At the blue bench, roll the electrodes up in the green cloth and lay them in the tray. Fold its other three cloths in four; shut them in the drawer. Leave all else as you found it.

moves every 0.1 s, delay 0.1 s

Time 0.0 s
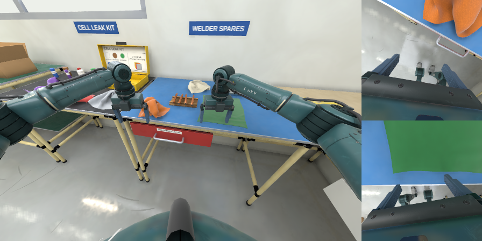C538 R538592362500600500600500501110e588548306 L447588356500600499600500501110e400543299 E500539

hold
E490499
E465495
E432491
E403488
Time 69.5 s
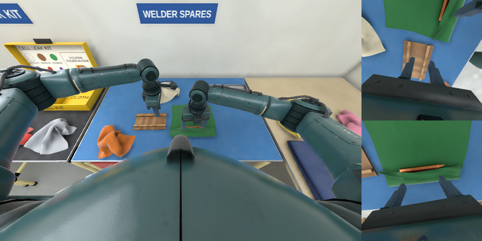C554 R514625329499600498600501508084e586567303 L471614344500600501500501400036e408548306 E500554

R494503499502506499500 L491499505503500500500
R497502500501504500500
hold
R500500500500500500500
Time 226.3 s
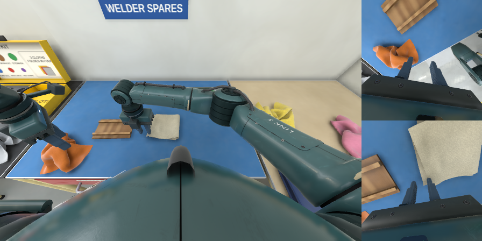C551 R460613323507600499600493493027e530557307 L410583295500600500571500429044e365536236 E500552

R499489498500500501500
R500489499500500502500
R501489500500500502500
R502489500500500502500
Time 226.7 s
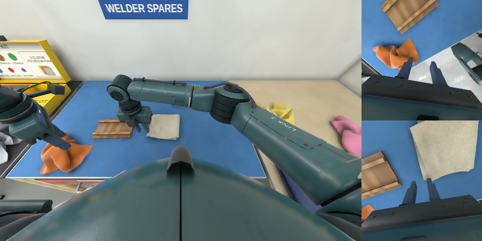C551 R460609322505600499600495493027e531555308 L410583295500600500571500429044e365536236 E500552

R503488501500500502500
R505489501500500502500
R505488501
R506489501500500502500
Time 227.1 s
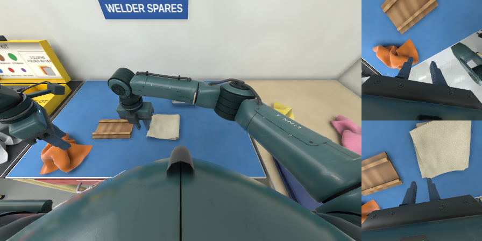C551 R461604322502600499600498493027e534554309 L410583295500600500571500429044e365536236 E500552

R506490501
R505493500
R504495500
R502498500500500501500
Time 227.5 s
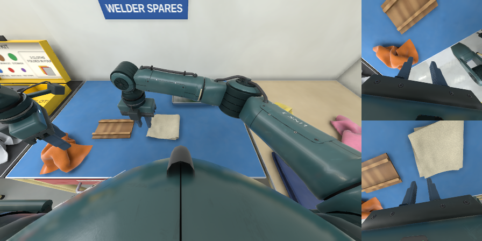C551 R464600322500600500600500493027e537553310 L410583295500600500571500429044e365536236 E500552

hold
R500500500500500500500
hold
B499500500
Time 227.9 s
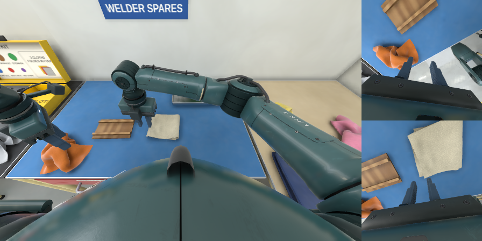C551 R464599322500600500600500493027e538553311 L410583295500600500571500429044e365536236 E500552

B492496500
B480489500
B466481500
L502498498501500500500 B456475500
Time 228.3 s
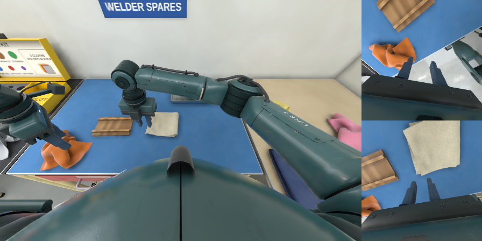C551 R464600322500600499600500493027e538552312 L411584295500600499571500429044e365536237 E500552

L501499499 B452473500
B456475500
B464480500
B477487500
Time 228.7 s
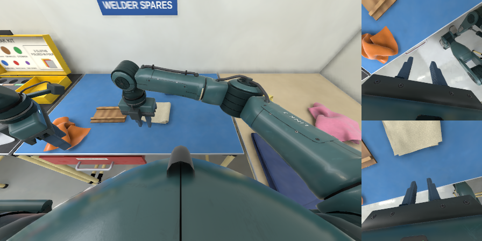C551 R464599322500600500600500493027e537553313 L410583295500600500571500429044e364536238 E500552

hold
hold
hold
hold
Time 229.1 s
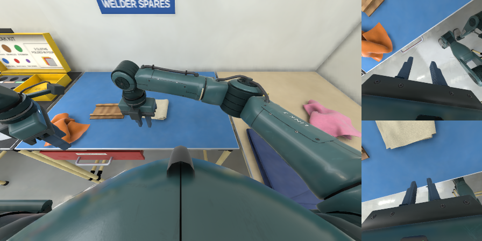C551 R464600322500600500600500493027e539553310 L411584295500600500571500429044e365536235 E500552

hold
hold
L499501500
R503498500500497501500 L497504498501502500500
R507496501501493502500 L495508497503504501500
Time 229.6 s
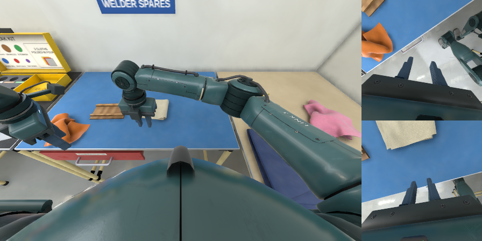C551 R464600322500600500600500493027e538553311 L410584295500600500571500429044e365536235 E500552

R511495502502490503500 L491514495505507502500
R514494503502487504500 L489518494506509502500
R515493504502485504500 L488519493507509502500
R515492504502485504503 L488519494507509502500
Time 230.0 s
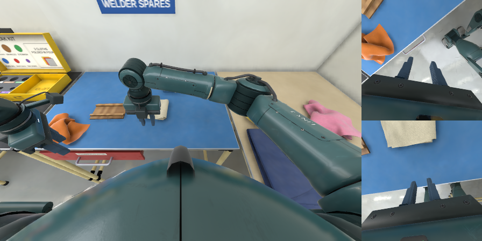C551 R468598323496600501600504508027e545553312 L407589293498600506564506423044e366535227 E500552

R515493503502485504500 L489519494507509502500
R516494503502485504500 L489519494507509501500
R516494504502485504500 L490518495507509502500
R515494504502485505500 L491518495507509502500
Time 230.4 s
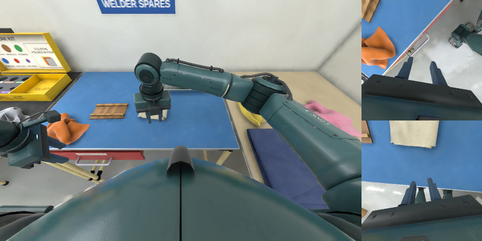C551 R475595325489599503595510530030e555553313 L402597290497598517553516416044e368533215 E500552

R516494504502485505500 L492518496507510502500e507498480
R516494504502485504503 L493517496507509502500
R516494504502485504500 L494517497507509502500
R516495504502485504504 L495518496506509502500
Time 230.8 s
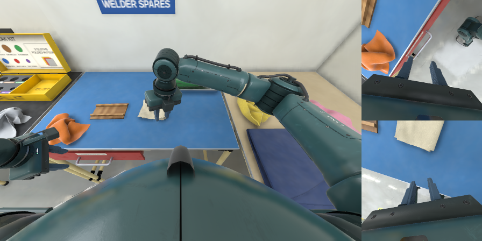C551 R482592326481598502585515551030e565553313 L399605289498596528540526412044e371532207 E500552

R517496505502486504500 L496517498507509502500
R516495505502486504500 L497517499507508502500
R517495505504487505500 L497516499508506502500
R516496505506488507500 L498516499510504502500e505505490
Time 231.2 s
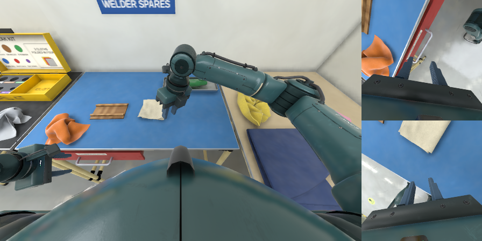C551 R489590328475597501571518568034e574554311 L397613288499593537527536411044e373530204 E500552

R516496506506488508500e528502491 L499516499511504503500e505510487
R516496507506488508500 L499515500511503503497
R517495507507489508500 L498514500511503503500
R517496507507489508500 L498515500511503503497
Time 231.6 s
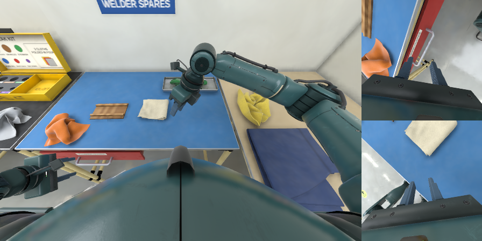C551 R495588331464593503555518582034e585555307 L396620287498586551520550416044e375534199 E500552

R517496507507489508500 L499514500511503503500
R515496507506489508500 L499514500510503503500
R510497504504493505500 L500508500e504509495
L500503500502501500500e495494507
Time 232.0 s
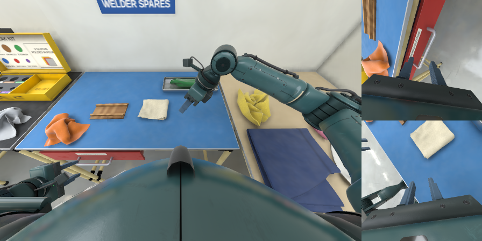C551 R503586334452588505538516591034e596557301 L396626287497576564514564425041e380543192 E500552

Le492489512
Le492489513
Le492489513
R500501500 Le492488513
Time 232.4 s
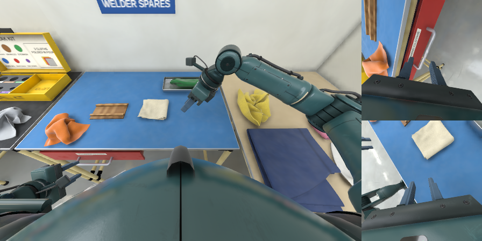C551 R503586334450587505536515592034e597557301 L396627287498575566513566426041e377539196 E500552

L500500500e493489514
Le493489514
Le494491514
Le494490514
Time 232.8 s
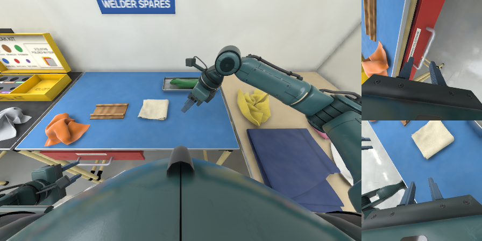C551 R503586334451587505536515592034e597557301 L395627287498575566513565426041e374534201 E500552

Le494490515
L500500500e494489515
Le495491516
Le495490517
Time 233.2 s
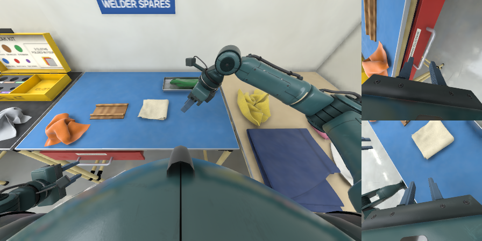C551 R503586334451587505536515592034e597557301 L395627287498575566513566426041e371530207 E500552

Le496492516
Le496492515
L500500500e496491515
Le497493516
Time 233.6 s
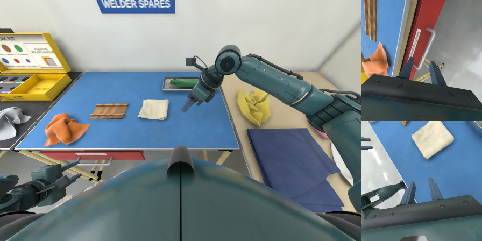C551 R503586334451587505536515592034e597557301 L396627287497575566513566426041e369526214 E500552

Le497492515
Le498494515
Le498494515
Le499495515
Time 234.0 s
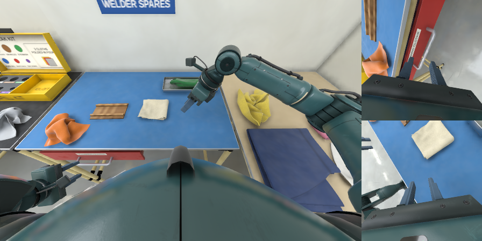C551 R503586334451587505536515592034e597557301 L396626287497575566513566426041e368523221 E500552

L500501499e498493515
R501500500 Le499496514
R506498503502496503500 L500505500504501501500
R513497506505491506500 L499511501508502502500
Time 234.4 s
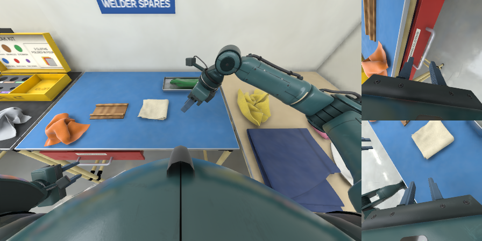C551 R504586334451587505536515592034e597557301 L396627287498575566513566426041e368521227 E500552

R517496508507489508500 L499514501510503503500
R518496508507488509500 L499514500511503503500
R518496508507488509500 L500514501511503503500
R518496508507489508500 L500513501510503503500
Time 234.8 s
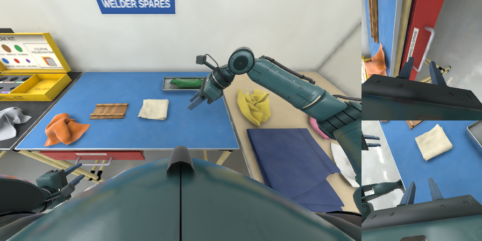C551 R510584337441580504521510597034e604559295 L395632288498565576508576435041e366529231 E500552

R516497507506490507500 L500512501510503503500
R514498506505491506500 L500510500509503502500
R511498505504493505500 L501508500506502501500
R508499504503495504500 L500505500504501501500
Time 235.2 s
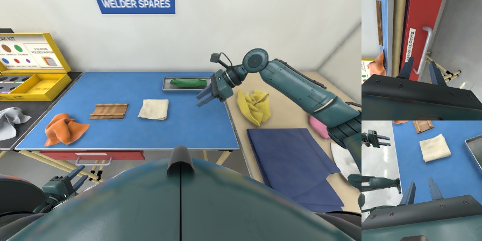C551 R517583340432573501505503600034e608561290 L395637288499553585502585447041e365539236 E500552

R504499502 L500503501503501501500
hold
L500500500
hold
